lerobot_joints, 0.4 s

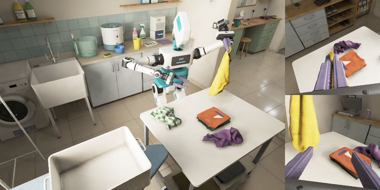R joints -46 105 41 133 84 -2 -168, 471 -115 220, 59 77 -23, 79 -61 -3, 96. L joints 133 46 -76 96 -89 87 -140, 517 186 486, 79 -21 -58, -26 -97 0, 5. Torso joints 260. Base. Camera 1493 -814 952, -78 24 -57, 31 95 -3
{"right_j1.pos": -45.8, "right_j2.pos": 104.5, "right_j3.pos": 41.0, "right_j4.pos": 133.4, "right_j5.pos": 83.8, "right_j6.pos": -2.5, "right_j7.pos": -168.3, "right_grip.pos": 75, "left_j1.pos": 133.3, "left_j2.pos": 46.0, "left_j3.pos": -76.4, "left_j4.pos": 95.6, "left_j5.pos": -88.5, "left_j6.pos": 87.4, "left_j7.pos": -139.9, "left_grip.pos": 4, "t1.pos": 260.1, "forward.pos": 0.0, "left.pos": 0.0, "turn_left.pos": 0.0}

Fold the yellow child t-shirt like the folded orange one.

{"right_j1.pos": -28.3, "right_j2.pos": 96.5, "right_j3.pos": 22.9, "right_j4.pos": 134.1, "right_j5.pos": 72.6, "right_j6.pos": -8.0, "right_j7.pos": -155.7, "right_grip.pos": 75, "left_j1.pos": 133.4, "left_j2.pos": 45.8, "left_j3.pos": -76.3, "left_j4.pos": 95.2, "left_j5.pos": -88.4, "left_j6.pos": 87.5, "left_j7.pos": -140.3, "left_grip.pos": 0, "t1.pos": 258.0, "forward.pos": 0.0, "left.pos": 0.0, "turn_left.pos": 0.0}
